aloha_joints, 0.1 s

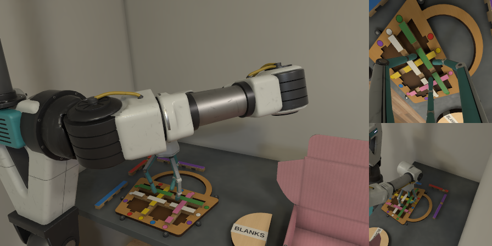R joints 99 47 -110 124 -96 74 -41, 367 -123 31, 2 1 -100, 47 -88 0, 62, tips 0 -49 200, 12 6 200, -42 25 200. Torso joints 358. Camera -295 -553 583, 82 44 -37, 46 -89 -5
[1.731, 0.822, -1.928, 2.169, -1.673, 1.290, -0.710, 0.35, 0.000, -0.049, 0.200, 0.012, 0.006, 0.200, -0.042, 0.025, 0.200, 0.358]

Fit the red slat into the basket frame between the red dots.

[1.787, 0.817, -1.874, 2.222, -1.686, 1.275, -0.852, 0.35, 0.000, -0.049, 0.200, 0.012, 0.007, 0.199, -0.042, 0.025, 0.200, 0.358]
